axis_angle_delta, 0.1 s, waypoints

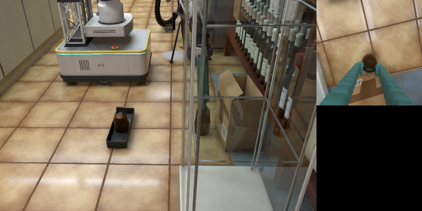R 679 -810 206, 8 -2 -100, 34 94 0, 45. Camera 517 -2181 1009, -5 85 -52, 100 5 -2

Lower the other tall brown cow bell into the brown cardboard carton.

position: 0.0 0.0 0.5; rotation: -0.99 -0.14 -0.07 0.3; gripper: 3.6
